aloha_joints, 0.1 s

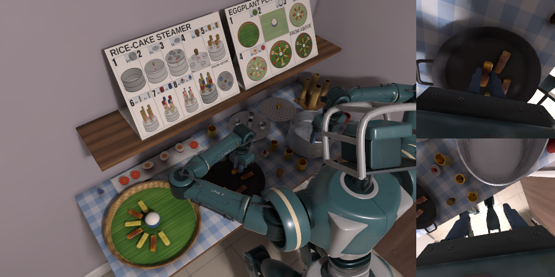R joints 117 47 -96 125 114 -92 -100, 335 -154 187, 0 0 -100, -4 -100 0, 76. L joints 85 46 -87 115 -94 90 -3, 408 164 54, 0 0 -100, -95 -31 0, 19. Torso joints 263. Base. Camera -276 567 1090, 63 -24 -74, -36 -93 0
[1.485, 0.800, -1.524, 2.002, -1.635, 1.578, -0.051, 0.17, 2.047, 0.818, -1.667, 2.179, 1.984, -1.599, -1.750, 0.69, 0.263, 0.000, 0.000, 0.000]

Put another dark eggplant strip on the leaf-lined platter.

[1.480, 0.969, -1.512, 2.103, -1.625, 1.579, -0.269, 0.14, 2.047, 0.819, -1.667, 2.180, 1.984, -1.599, -1.750, 0.69, 0.263, 0.000, 0.000, 0.000]
